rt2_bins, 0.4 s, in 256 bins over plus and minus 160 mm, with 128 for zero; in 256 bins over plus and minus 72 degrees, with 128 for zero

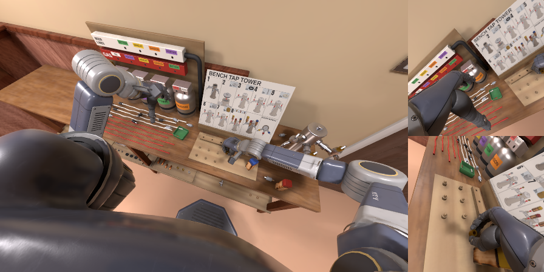R 458 10 807, 0 0 -100, 58 82 0, 12, tips 15 33 125, 24 60 126, 7 60 126, -10 41 66, -21 39 59. L 382 296 1131, 0 0 -100, -100 0 0, 96, tips 15 12 123, 21 -106 124, 4 -106 125, -13 -107 122, -28 -104 102. Base. Camera 99 24 1506, 50 18 -85, 33 -94 0

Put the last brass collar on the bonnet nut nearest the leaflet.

0 128 128 128 128 128 128 255 129 133 126 128 127 127 128 127 127 128 128 126 128 128 126 128 128 128 128 128 128 0 128 128 128 128 128 128 128 128 128 128 128 128 128 128 128 128 128 128
